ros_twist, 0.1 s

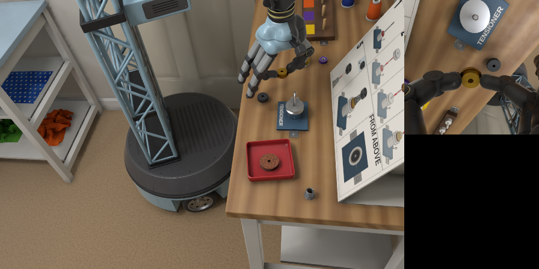R 335 -485 91, 0 0 -100, -100 -7 0, 25, tips 0 -26 158, 30 100 174, 0 22 160, -30 101 174. Camera 74 -1185 767, 1 65 -76, 96 -22 -17

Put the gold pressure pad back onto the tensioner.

twist: {linear: {x: 0.011, y: -0.159, z: 0.054}, angular: {x: -0.02, y: -0.02, z: -0.07}}
gripper: {position: 0.010}
thumb: {thumb_x: 0.000, thumb_y: 0.000, thumb_z: 0.000}
index: {index_x: 0.000, index_y: 0.000, index_z: 0.000}
middle: {middle_x: 0.000, middle_y: 0.000, middle_z: 0.000}
ring: {ring_x: 0.000, ring_y: -0.012, ring_z: 0.003}
